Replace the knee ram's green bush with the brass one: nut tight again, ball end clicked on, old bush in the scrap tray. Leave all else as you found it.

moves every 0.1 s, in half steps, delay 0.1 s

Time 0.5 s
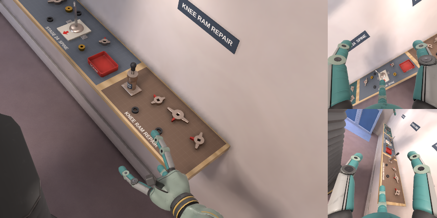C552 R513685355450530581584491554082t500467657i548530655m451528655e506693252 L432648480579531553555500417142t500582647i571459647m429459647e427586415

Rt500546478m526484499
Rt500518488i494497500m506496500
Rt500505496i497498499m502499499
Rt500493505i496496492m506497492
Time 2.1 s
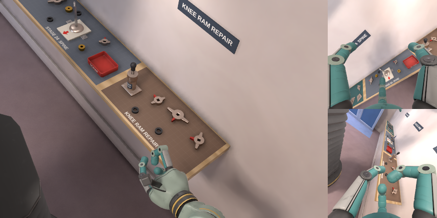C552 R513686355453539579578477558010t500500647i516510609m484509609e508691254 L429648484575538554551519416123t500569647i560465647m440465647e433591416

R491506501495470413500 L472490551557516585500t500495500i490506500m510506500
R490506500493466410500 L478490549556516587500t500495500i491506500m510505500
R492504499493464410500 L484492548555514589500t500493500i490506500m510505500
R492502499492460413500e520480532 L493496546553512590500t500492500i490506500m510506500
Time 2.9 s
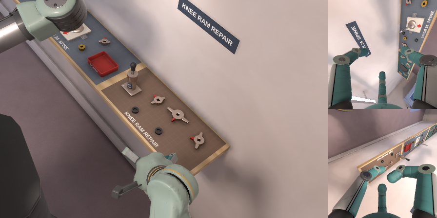C552 R512689354485578560498439579010t500500647i516510609m484509609e514683261 L425647502531554578473584453076t500552647i537479647m463479647e461635415

R496498498496490483500 L543512526561512584500t500489500i489506500m511506500
L555518515565514582500t500488500i495503500m505503500
L562522505570518578500t500488500i495503500m505503500
L571528487572522574500t500487500e444750461
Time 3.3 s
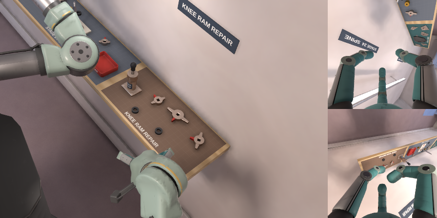C552 R512690354490581558487441580010t500500647i516510609m484509609e514681262 L433649506514533593429569486051t500539647i527485647m473484647e463673410

L574532470574528570500t500494498i489506497m511506497e410746463
L576536449575536565500t500480492i474515486m526515486e380734465
L578536430576544559500t500494498i494503497m506504497
L579536408573552556500t500501502i508495503m492495503
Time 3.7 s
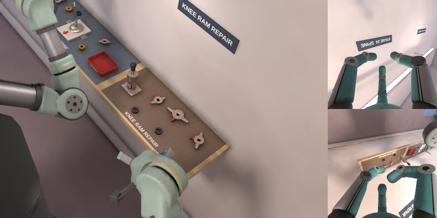C552 R511690354490581558487441580010t500500647i516510609m484509609e514681262 L449654499528494596408525529011t500520642i508495639m492495639e446714403

L582532391570560551500i516491507m484491507
L580528378563566548500
L581524372555572547500e317576567
L579524369546574548500e339534594
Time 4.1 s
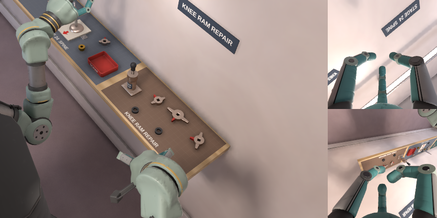C552 R511689354490581558487441580010t500500647i516510609m484509609e514681262 L463658481560475576420486559038t500528647i523487646m477486646e413737407

L578524367541576552500e366498619
L576528368536576558500e393464643
L573534371530576564500e427430661
L565540374524572573500e466394671
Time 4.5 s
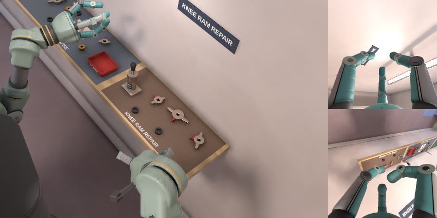C552 R511690354490581558487441580010t500500647i516510609m484509609e514681262 L480665453595490530470446579040t500528647i524486646m476486646e394733429

L558546377520566581500e505364667
L549546375516558586500e548340649
L543546370512550590500e588326619
L534540361511542585500e620328577
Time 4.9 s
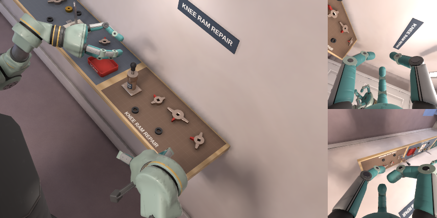C552 R511690354490581558487442580010t500500647i516510609m484509609e514682262 L490675432595531497522437575040t500528647i524486646m476486646e399709454

L524534353513536581500e640332539
L514530349521528578500e656330503
L502530352534520576500
L492528376542512566500
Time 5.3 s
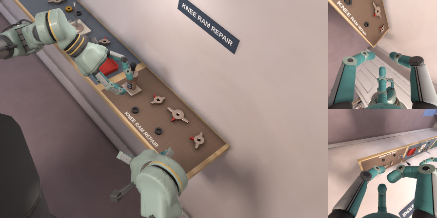C552 R511690354490581558487442580010t500500647i516510609m484509609e514681262 L494683406567573485565454561040t500528647i524486646m476486646e425680457

L485524413543504551500
L484514450530500533500
L488506479516500516500
hold
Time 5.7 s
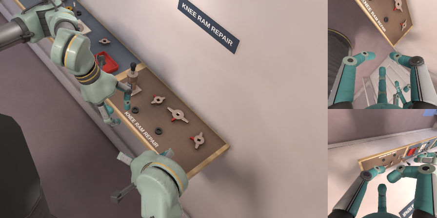C552 R512690353490581558487441580010t500500647i516510609m484509609e514681262 L491688391542591503579462549040t500528647i524486646m476486646e440658450

hold
L497498502500500500500
hold
hold
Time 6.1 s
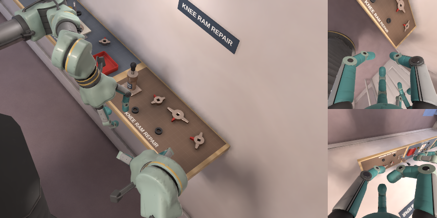C552 R511690354490581558487441580010t500500647i516510609m484509609e514681262 L491688391541591503579463548040t500528647i524486646m476486646e440658450

hold
hold
R494496502 L494494499
hold
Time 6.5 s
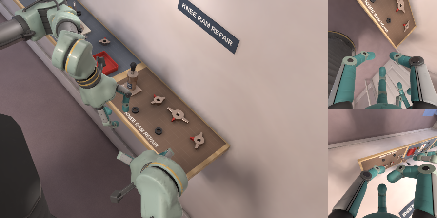C552 R511690354490581558487441580010t500500647i516510609m484509609e514681262 L491688391541591503579463548040t500528647i524486646m476486646e440658450

hold
R496496501
hold
R497496500
B501501501
B506505505
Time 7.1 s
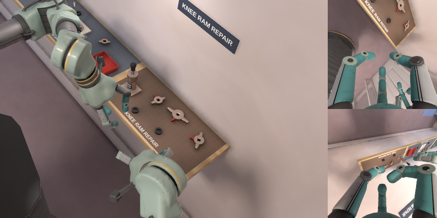C552 R511689354490581558487441580010t500500647i516510609m484509609e514681262 L491688391541591503579463548040t500528647i524486646m476486646e440657450

B516514511
B527523519
B536532526
B543538531
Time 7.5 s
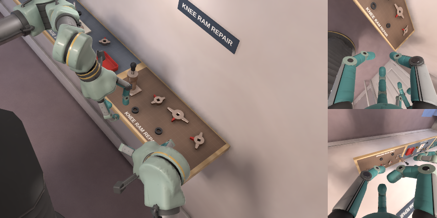C552 R513689366488581558484441579010t500500647i516510609m484509609e522681281 L491688403541591505577462551040t500528647i524486646m476486646e438658464

B547543534
B548544535
B546542534
B542537531
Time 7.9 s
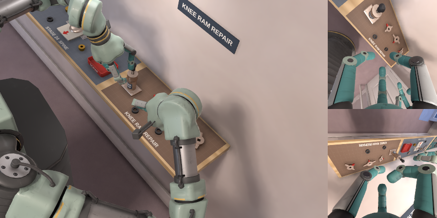C552 R517689405482581556476442578010t500500647i516510609m484509609e534681318 L492688439540591508572463559040t500528647i524486646m476486646e433657493

B535531526
L497496493 B527524520
B517515512
hold
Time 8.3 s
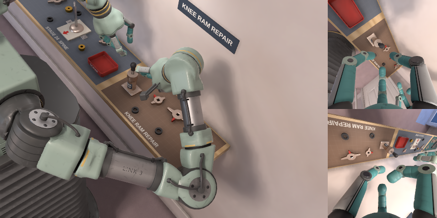C552 R517689431479581554471442576010t500500647i516510609m484509609e540681341 L490688463540591511568463564040t500528647i524486646m476486646e428657510

hold
hold
hold
R499500507500500500500
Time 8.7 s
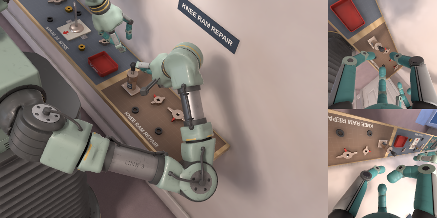C552 R517689429479581555471441575010t500500647i516510609m484509609e540681342 L489688462540591512567462563040t500528647i524486646m476486646e428657510

hold
hold
hold
hold
